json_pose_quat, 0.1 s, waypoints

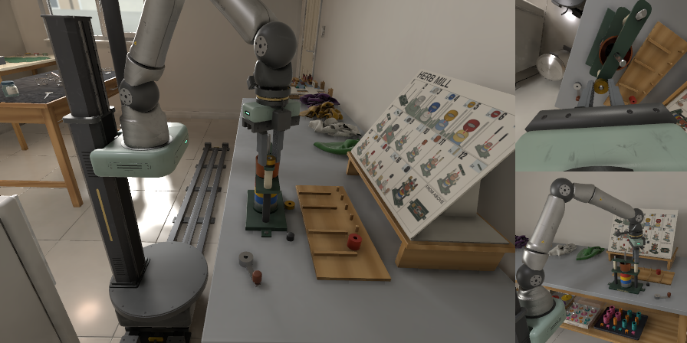R 434 -340 982, 0 0 -100, 85 52 0, 25. Base. Camera 398 -891 1240, 2 88 -47, 100 -1 3
{"arm": {"position": [0.434, -0.340, 0.982], "rotation": [0.000, -0.490, -0.871, -0.002], "gripper": 0.025}, "base": [0.000, 0.000, 0.000]}

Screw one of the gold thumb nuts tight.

{"arm": {"position": [0.435, -0.341, 0.982], "rotation": [0.000, -0.608, -0.794, -0.002], "gripper": 0.017}}
